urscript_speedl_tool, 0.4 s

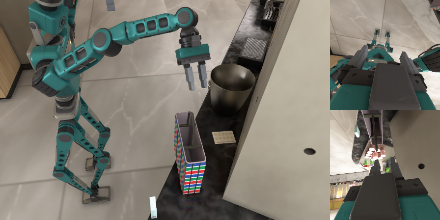R 107 529 609, 19 79 -59, 95 0 30, 32. L -212 426 992, 0 100 0, 13 0 -99, 94. Camera 1830, 0 73 69, 100 0 0

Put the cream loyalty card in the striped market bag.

speedl(in_tool([0.033, 0.116, 0.066, -0.18, -0.24, -0.64]), a=5) # right
rq_move(169) # right
speedl(in_tool([0.000, 0.000, 0.000, 0.00, 0.00, 0.00]), a=5) # left
rq_move(0) # left
